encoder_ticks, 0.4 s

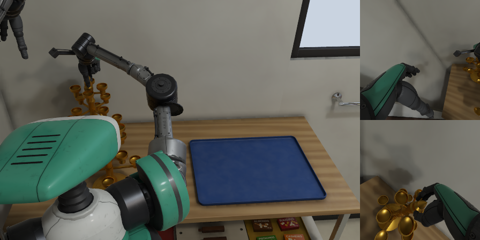R joints 130 32 -106 62 83 -78 48, 694 -251 300, -1 -1 -100, 94 -34 -1, 25, tips 15 30 124, 24 71 125, 6 70 125, -10 40 60, -22 40 54. L joints 156 -3 -81 41 83 -113 54, 477 -5 587, 11 3 -99, -95 -28 -12, 96, tips 15 12 123, 21 -106 124, 4 -106 125, -13 -107 122, -28 -104 102. Torso joints 188. Base. Camera -484 89 967, 68 -44 -58, -54 -84 1
3526,2415,848,2749,2996,1166,2596,25,15,30,124,24,71,125,6,70,125,-10,40,60,-22,40,54,3824,2017,1127,2516,2995,766,2667,96,15,12,123,21,-106,124,4,-106,125,-13,-107,122,-28,-104,102,188,0,0,2048

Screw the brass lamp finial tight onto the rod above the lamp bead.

3445,2464,987,2652,3214,1233,1962,22,15,33,123,23,67,125,6,68,125,-10,41,66,-21,39,59,3825,2020,1128,2519,2996,765,2668,96,15,12,123,21,-106,124,4,-106,125,-13,-107,122,-28,-104,102,188,0,0,2048
